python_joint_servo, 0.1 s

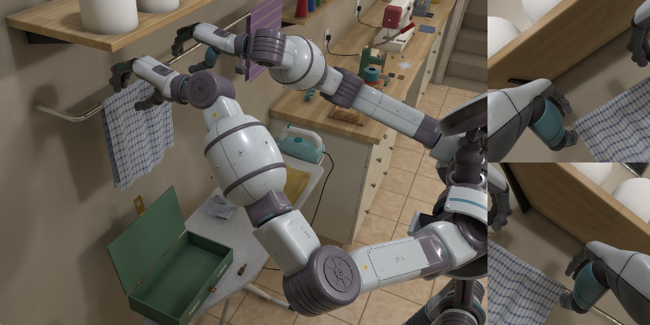R joints 115 -1 -60 72 19 -84 55, 818 216 1668, 71 1 -71, 71 3 71, 42, tips 21 27 153, 30 89 154, 6 89 155. L joints 130 62 -83 86 63 -51 33, 815 452 1665, 70 2 -71, -71 -2 -70, 41, tips 21 -27 153, 30 -89 154, 6 -89 155. Torso joints 552. Base. Camera 92 1224 2210, 38 -72 -59, -88 -48 2
right.servo_j([2.009, -0.026, -1.039, 1.259, 0.337, -1.468, 0.959])
right.gripper.move(0.042)
right.move_thumb(0.021, 0.027, 0.153)
right.move_index(0.030, 0.089, 0.154)
right.move_middle(0.006, 0.089, 0.155)
left.servo_j([2.268, 1.079, -1.452, 1.507, 1.097, -0.885, 0.585])
left.gripper.move(0.041)
left.move_thumb(0.021, -0.027, 0.153)
left.move_index(0.030, -0.089, 0.154)
left.move_middle(0.006, -0.089, 0.155)
torso.move(0.552)
base.move(0.000, 0.000, 0.000)

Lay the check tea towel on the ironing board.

right.servo_j([2.005, -0.027, -1.039, 1.248, 0.333, -1.456, 0.959])
left.servo_j([2.263, 1.071, -1.453, 1.495, 1.096, -0.879, 0.582])
left.gripper.move(0.042)
